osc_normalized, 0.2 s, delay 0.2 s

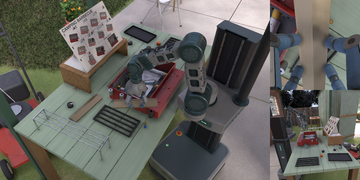R 344 -238 174, 0 0 -100, 100 3 0, 70, tips 0 -49 158, 39 0 159, 0 40 156, -48 0 157. Base. Camera 961 380 1167, -49 -50 -72, -71 71 -1

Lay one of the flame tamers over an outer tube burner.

[-0.151, -0.189, 0.007, 0.005, -0.005, -0.241, 0.31, 0.000, 0.000, 0.000, 0.000, 0.000, 0.000, 0.000, 0.000, 0.000, 0.000, 0.000, 0.000, 0.000, 0.000, 0.000]
